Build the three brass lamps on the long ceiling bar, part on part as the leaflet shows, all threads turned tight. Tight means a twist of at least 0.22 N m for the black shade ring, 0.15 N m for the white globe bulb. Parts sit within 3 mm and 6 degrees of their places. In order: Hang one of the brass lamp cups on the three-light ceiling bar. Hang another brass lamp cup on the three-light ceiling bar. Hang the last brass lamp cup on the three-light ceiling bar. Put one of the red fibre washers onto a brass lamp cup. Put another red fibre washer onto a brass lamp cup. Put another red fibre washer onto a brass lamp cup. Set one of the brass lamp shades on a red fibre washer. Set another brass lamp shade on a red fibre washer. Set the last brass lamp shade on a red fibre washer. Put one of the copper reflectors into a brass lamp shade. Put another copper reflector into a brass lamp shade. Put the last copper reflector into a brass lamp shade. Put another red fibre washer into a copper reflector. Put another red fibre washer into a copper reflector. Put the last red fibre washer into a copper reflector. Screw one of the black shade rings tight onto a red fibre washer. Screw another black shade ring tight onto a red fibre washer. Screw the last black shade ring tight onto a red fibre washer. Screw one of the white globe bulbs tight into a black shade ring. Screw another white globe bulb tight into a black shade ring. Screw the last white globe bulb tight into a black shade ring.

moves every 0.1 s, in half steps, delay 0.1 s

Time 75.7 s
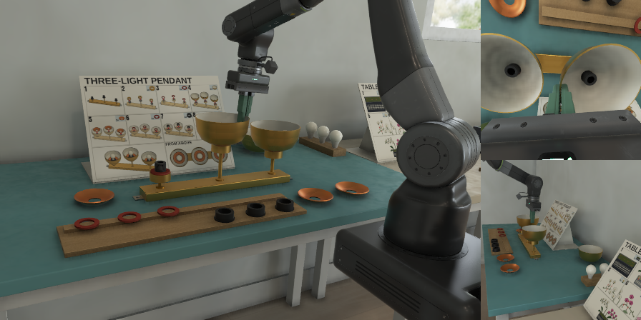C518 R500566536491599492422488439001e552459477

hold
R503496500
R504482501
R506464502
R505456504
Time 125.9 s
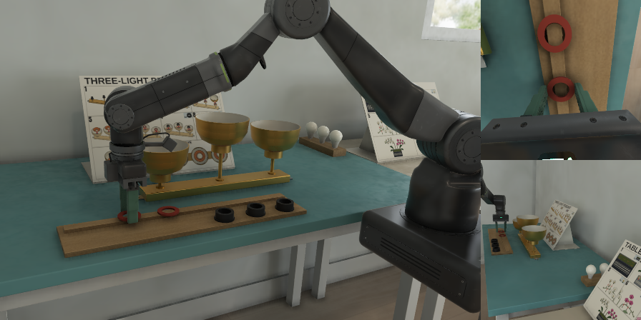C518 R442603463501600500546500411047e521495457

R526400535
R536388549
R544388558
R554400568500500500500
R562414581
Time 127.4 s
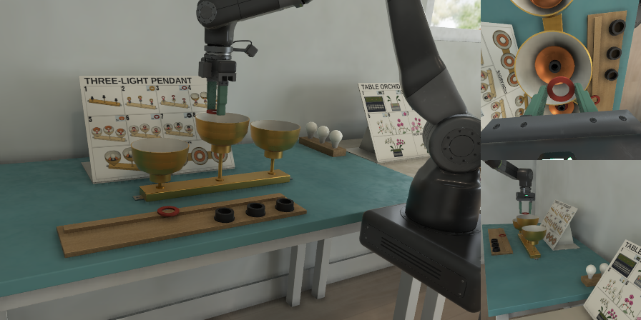C518 R485558523500600499546499411047e559460484

R508550509
R504540501
R504522498
hold
hold
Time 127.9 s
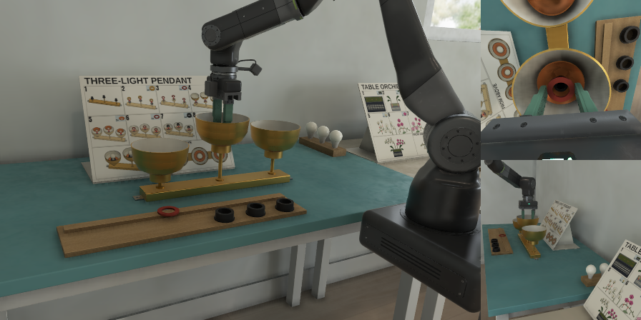C518 R487569526500600500546500411047e556463487

hold
R503504500
R503512500
R503516500
R503514500
R503512500
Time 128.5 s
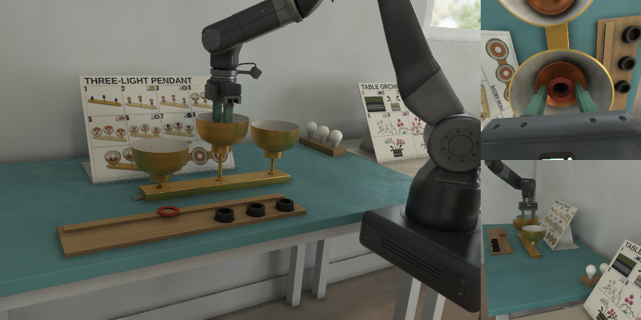C518 R487572526500600500546500411047e555463487

R503508500
hold
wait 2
R503498500500500500505
hold
hold
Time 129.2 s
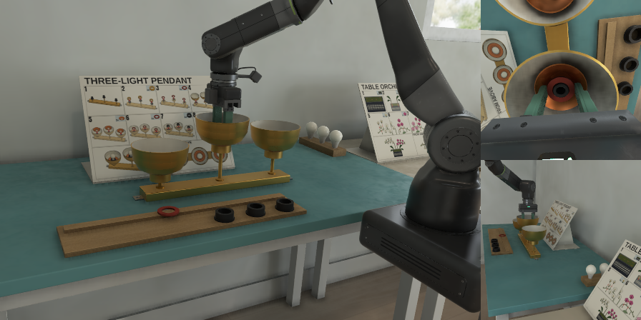C518 R487574526500600500546500411047e554464487

hold
hold
hold
R501488498
R501470498
R501450498
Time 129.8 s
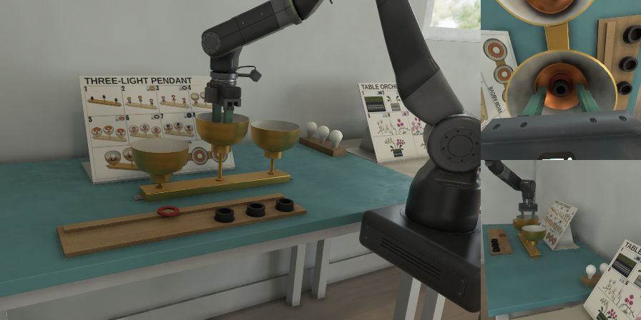C518 R487572526500600500546500411052e554464487

R501434498
R497432490500510500504
R491440476500524500500
R480460457500540500500
R471480438500556500500
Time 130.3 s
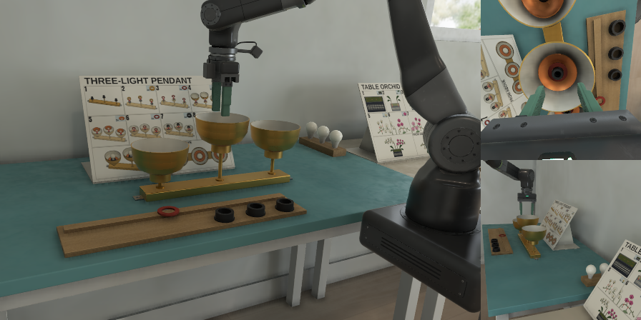C518 R486558524500600500538500408056e560460484

R467494428500566500500
R463500422500572500500
R462504424499574502500
R462510424499574502500
R466528429500570500500
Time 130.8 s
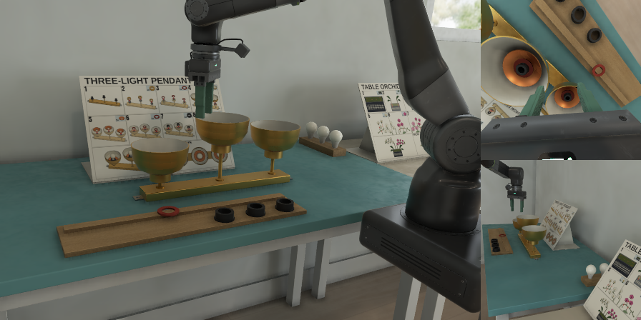C518 R476556503500600500473500404056e557461477

R469556434500562500500
R471576438500556500500
R473584442499554502500
R474586445499554502500
R475586446499554502500
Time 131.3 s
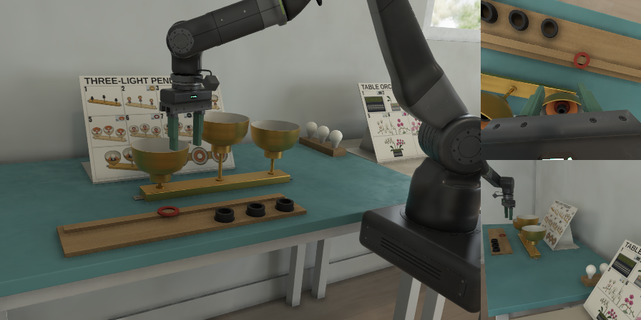C518 R468574486500600500427500432056e547467470

R474586448500550500500
R476584452500546500500
R482572461499536502500
R489552474500524503500
R496530485502514501500
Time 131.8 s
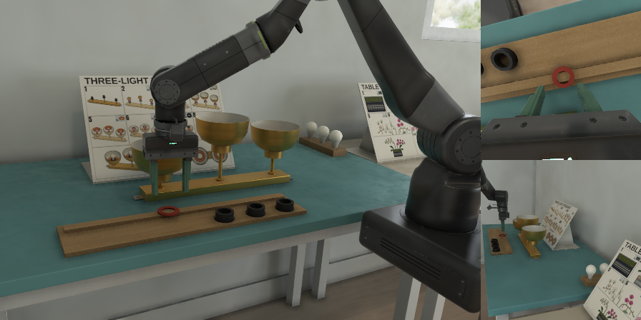C518 R462595474500600500406500466056e534478464

R499512494500506500500
hold
hold
hold
R503512500
R503526500
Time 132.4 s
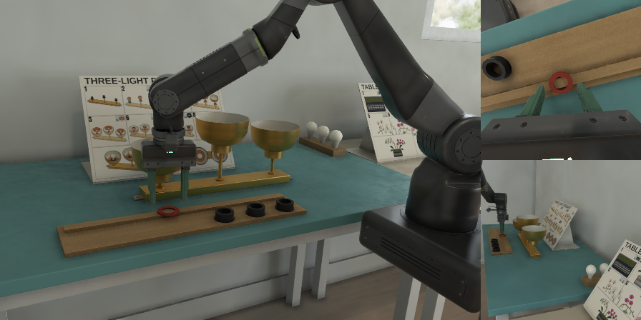C518 R461598473500600500404500470056e532480462

R502530501
R502522501499500502497
R502512501
R503504500
hold
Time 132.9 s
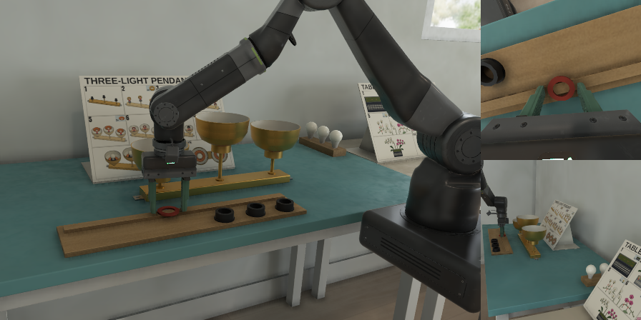C518 R461604473500600500404500470056e529483462

R503498500500500500497
hold
R500498500500500500497
hold
R502498501500500500497
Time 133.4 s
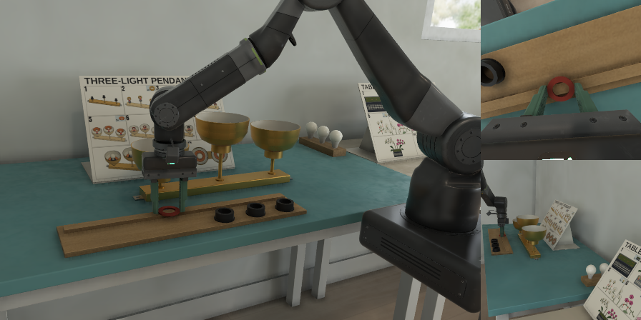C518 R461604473500600500404500470047e529483462

hold
R503496500500500500497
R506480502
R514460505502502501500
R531436516502504501497
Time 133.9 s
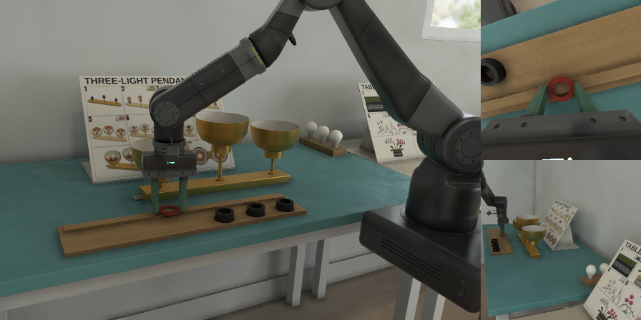C518 R461604473500600500404500470046e530482462

R551422526500508500500
R567412538500512500500
R575412544500514500500
R578412549500514500500
R576414552498512499500
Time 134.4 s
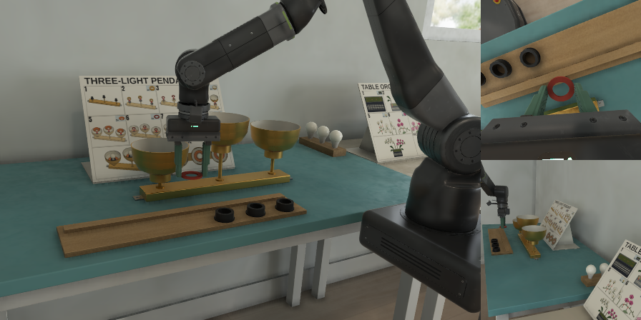C518 R475583481499600500402499478046e547467467

R574412555500514497500
R573414560501514498500
R574422565501514498500
R576436572500516500500
R578462583500518500500
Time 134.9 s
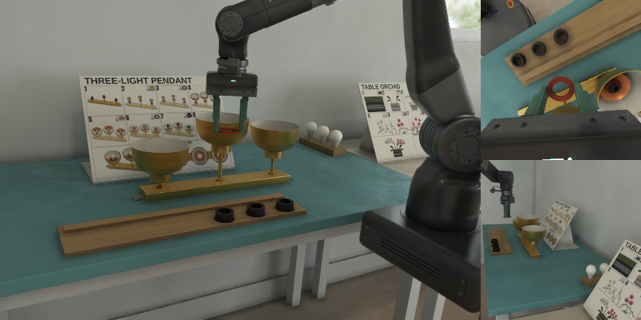C518 R494561496500600500400500491046e570454473

R578482593501520498500
R574496601501520498500
R569502604500518500500
R564512608500518500500
R557524608501518498500
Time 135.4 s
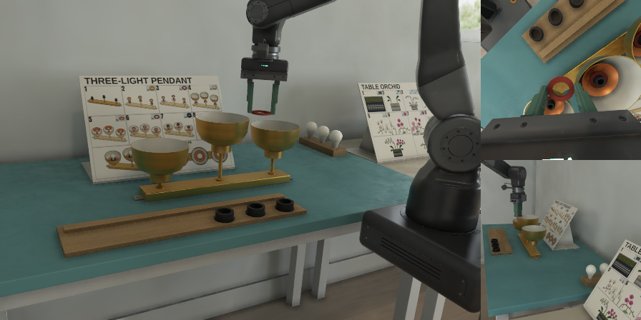C518 R513556521499600499400499508046e582451480

R546542599501516498500
R535556584501514498500
R521564556
R510564527503504500500
R504554508
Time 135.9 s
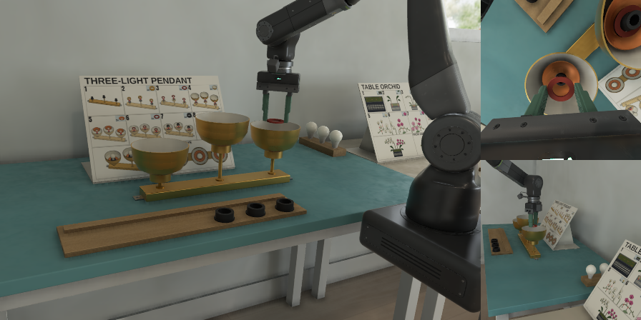C518 R524567544500600499402500521046e576454491

R503540500
R501522498
hold
hold
hold
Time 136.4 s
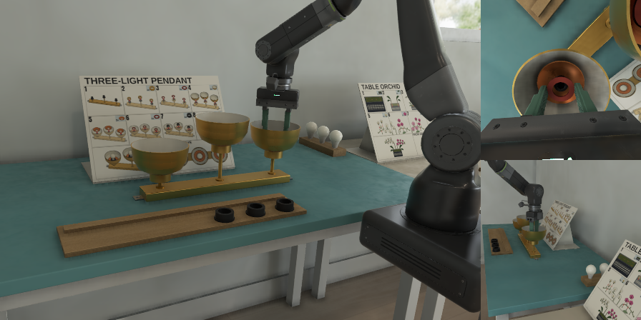C518 R524576546500600500402500522046e572457495

R501506498
R501512498
R501516498
R500514500
R500514500
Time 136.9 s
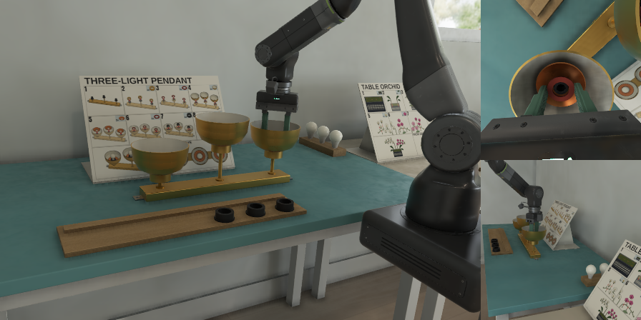C518 R524579545500600500402500522046e570457495

R503512500
R503506500
hold
hold
hold
R501498498500500500506
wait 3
